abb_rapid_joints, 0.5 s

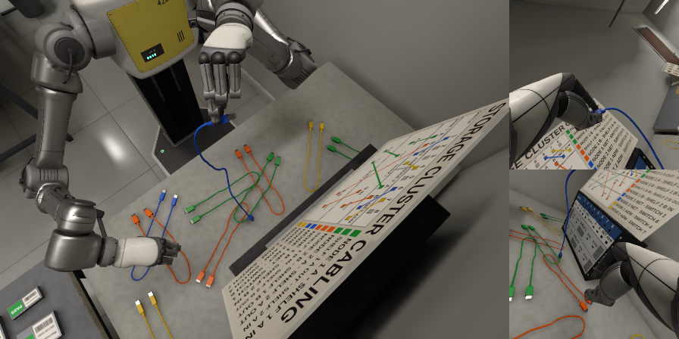R joints 21 49 3 111 80 -77 -19, 621 -354 192, 14 22 -97, 66 71 25, 14, tips 15 29 134, 16 72 136, 7 47 80, -11 43 72. L joints 70 16 -27 123 26 -79 35, 598 -105 567, 56 -51 -66, -43 50 -75, 0, tips 17 -41 134, 17 -65 137, 7 -49 68, -11 -47 60. Torso joints 697. Base. Camera 830 -220 941, -29 24 -93, 65 76 -1
T_ROB_R: MoveAbsJ [21.2,49.5,2.8,110.6,79.8,-76.6,-18.8], vmax, fine, tool0;
T_ROB_R: g_MoveTo 14.2;
T_ROB_R: Set_thumb [15.0,28.9,134.2];
T_ROB_R: Set_index [16.5,71.7,135.7];
T_ROB_R: Set_middle [6.9,47.1,80.0];
T_ROB_R: Set_ring [-11.0,43.1,71.6];
T_ROB_L: MoveAbsJ [69.9,15.6,-26.5,122.5,26.3,-78.6,35.4], vmax, fine, tool0;
T_ROB_L: g_MoveTo 0.0;
T_ROB_L: Set_thumb [17.0,-41.0,134.2];
T_ROB_L: Set_index [17.1,-64.5,136.6];
T_ROB_L: Set_middle [7.1,-48.6,67.7];
T_ROB_L: Set_ring [-10.8,-47.1,60.0];
Set_torso [697.2];
Set_base [0.0,0.0,0.0];

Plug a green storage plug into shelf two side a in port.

T_ROB_R: Set_thumb [15.2,28.7,134.4];
T_ROB_R: Set_index [16.1,71.9,135.4];
T_ROB_R: Set_middle [6.8,47.0,79.8];
T_ROB_R: Set_ring [-11.0,43.1,71.7];
T_ROB_L: MoveAbsJ [76.7,15.6,-21.9,117.3,34.2,-66.1,27.7], vmax, fine, tool0;
T_ROB_L: Set_thumb [20.9,-68.2,122.3];
T_ROB_L: Set_index [22.2,-34.4,123.7];
T_ROB_L: Set_middle [7.0,-48.5,68.3];
Set_base [0.0,0.1,0.0];
